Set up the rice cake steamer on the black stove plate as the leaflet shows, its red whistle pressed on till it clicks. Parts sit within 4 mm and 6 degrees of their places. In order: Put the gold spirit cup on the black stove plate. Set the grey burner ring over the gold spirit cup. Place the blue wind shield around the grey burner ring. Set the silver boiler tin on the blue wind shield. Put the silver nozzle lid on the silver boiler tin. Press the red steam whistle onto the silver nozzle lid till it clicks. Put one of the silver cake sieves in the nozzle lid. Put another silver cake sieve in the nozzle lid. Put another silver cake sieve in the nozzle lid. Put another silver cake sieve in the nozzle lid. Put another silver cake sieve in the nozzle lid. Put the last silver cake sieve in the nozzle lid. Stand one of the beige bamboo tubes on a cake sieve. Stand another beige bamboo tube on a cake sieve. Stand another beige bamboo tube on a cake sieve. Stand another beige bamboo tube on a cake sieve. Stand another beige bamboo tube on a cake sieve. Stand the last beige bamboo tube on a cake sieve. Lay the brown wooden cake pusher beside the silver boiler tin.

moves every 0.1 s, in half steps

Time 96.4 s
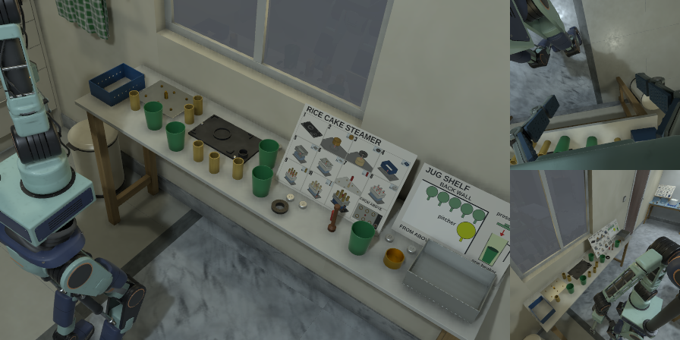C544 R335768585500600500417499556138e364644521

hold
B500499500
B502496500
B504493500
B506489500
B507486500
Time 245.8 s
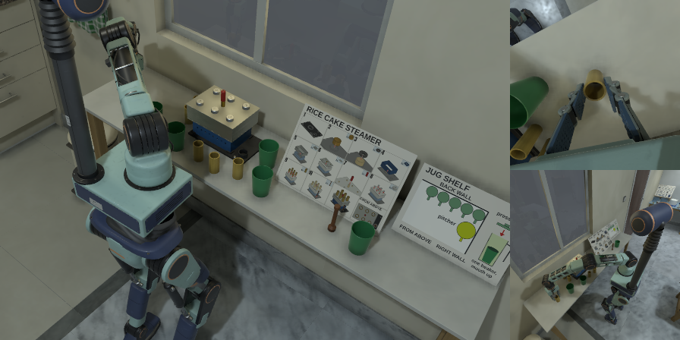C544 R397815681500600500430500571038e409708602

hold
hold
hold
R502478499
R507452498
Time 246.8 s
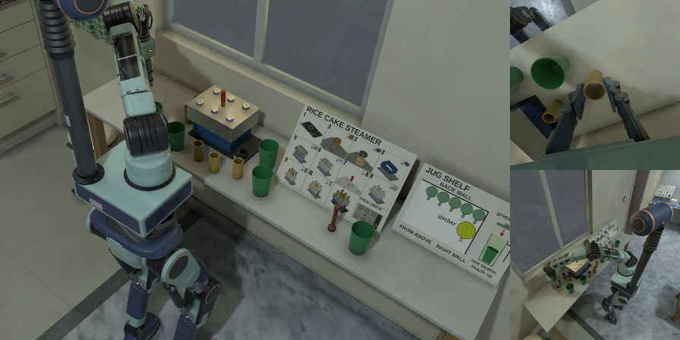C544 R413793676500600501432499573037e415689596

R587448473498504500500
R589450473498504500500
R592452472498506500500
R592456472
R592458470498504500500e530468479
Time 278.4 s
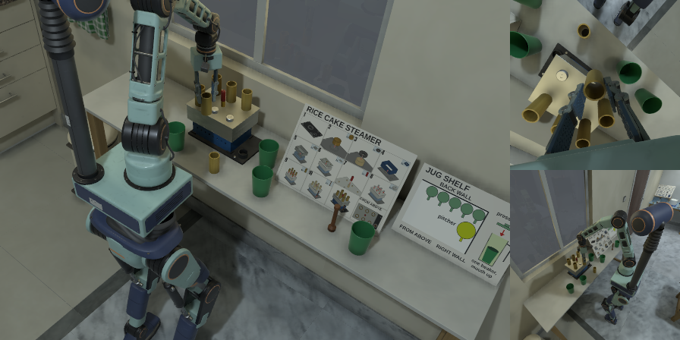C544 R476768622500600500403500475037e446649553

R536466569500528500500e503522546
R529498555500522500500
R521520538500514500500
R512520518500508498500
hold
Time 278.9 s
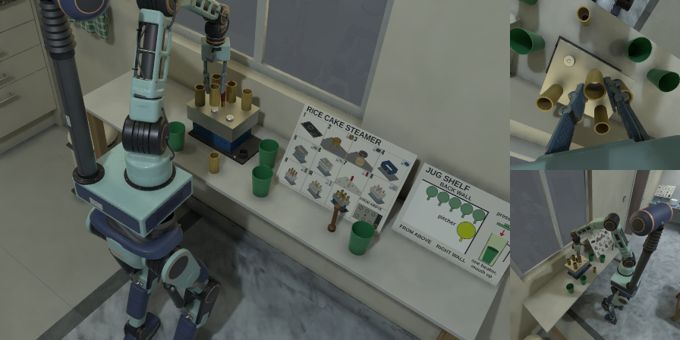C544 R481768632500600499401500490037e448655564

hold
hold
hold
R500518502
R501536502
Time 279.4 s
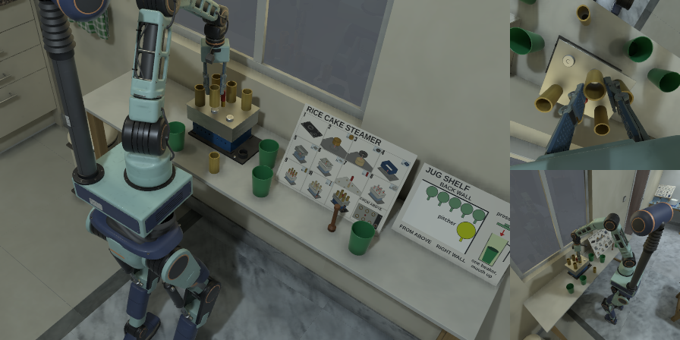C544 R481770632500600500401500490037e448655564

R501536502502500500500
R500524500
R500514500
R500514500
R500516500
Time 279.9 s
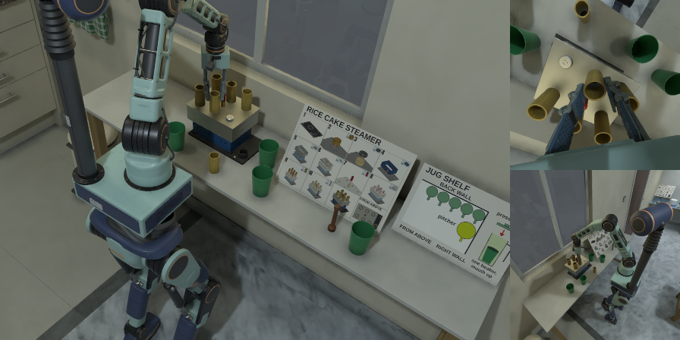C544 R482776633500600500401500490037e449657567

R500514500
R500508500
hold
hold
R500506500500500500516
hold
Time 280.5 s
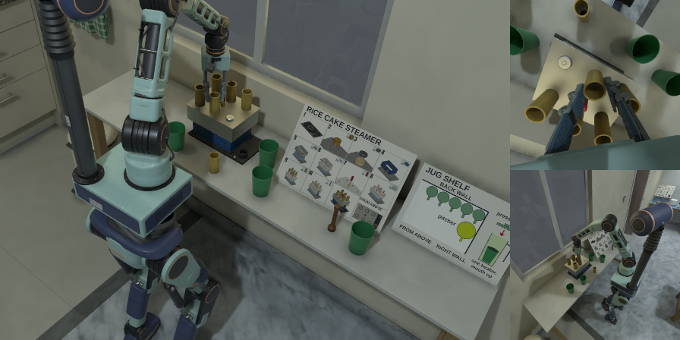C544 R482778633500600500401500490042e449657568

hold
hold
hold
hold
R500486500
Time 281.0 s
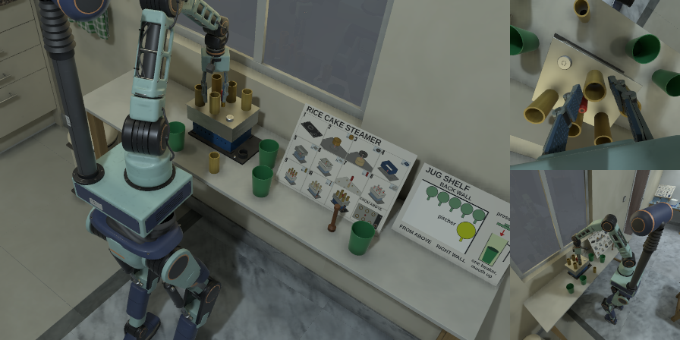C544 R481778632500600500401500490053e449657568

R500460500
R500448494
R500450484
R502468461498500500504
R504494435
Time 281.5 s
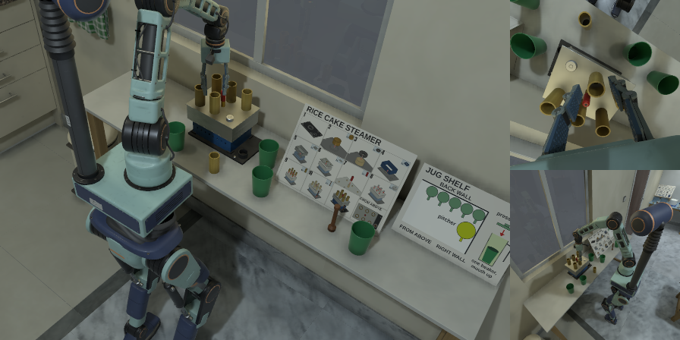C544 R482767627500600500401500490057e448653560

R505520415
R505542406
R504558406
R504568412
R503578422
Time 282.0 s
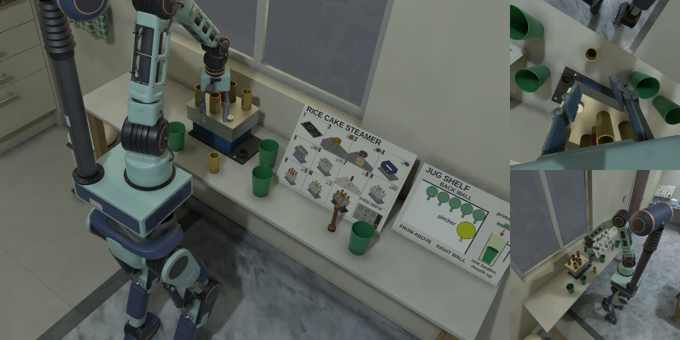C544 R483781603500600500401500490057e448649550

R503588433
R501588449
R501578471500500500500
R501554488
R499524496
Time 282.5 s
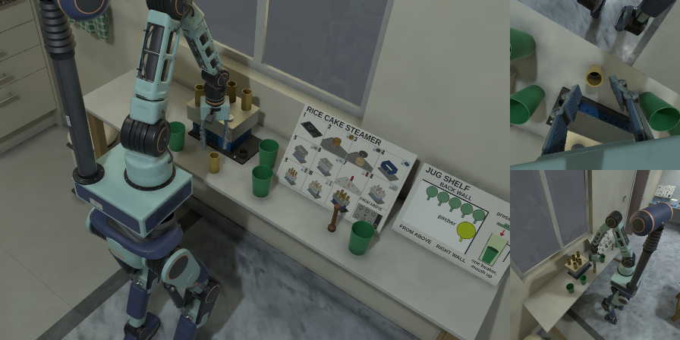C544 R483801593500600500401500490057e455654560

hold
R500498500
hold
hold
R500520500
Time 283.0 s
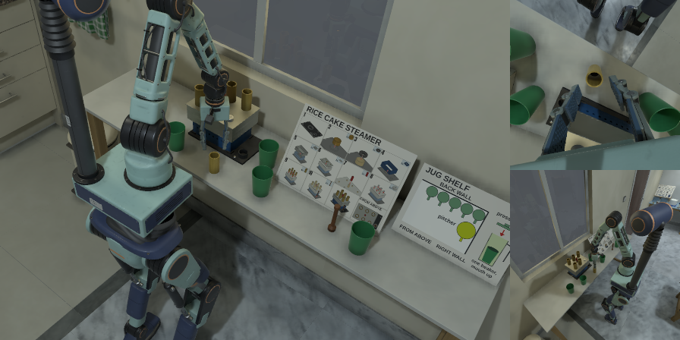C544 R483801593500600500401500490057e455654560

R500542498
R502552499
R502550499
R500542500
R500532500
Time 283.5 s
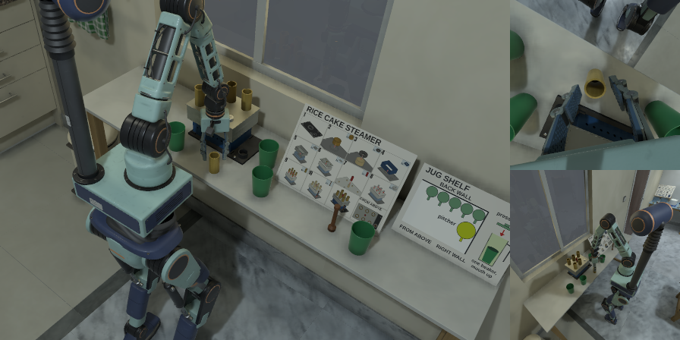C544 R484814593500600500400500490057e462661569

R500518500
hold
hold
R500498500500500500460
R500500500500500502460
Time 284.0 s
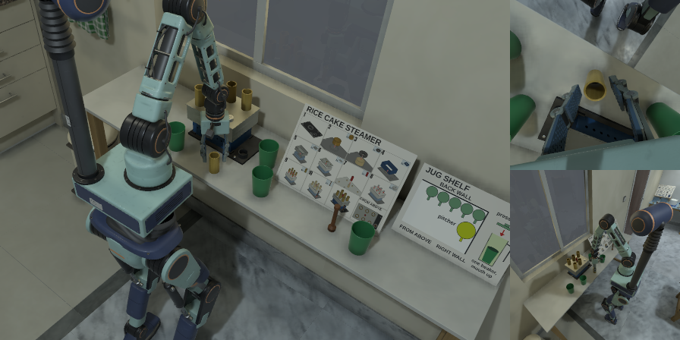C544 R484815593500600500401500490056e464662571

R500500500500500500460
R500500500500500500460
R500500500500500500460
R500500500
hold
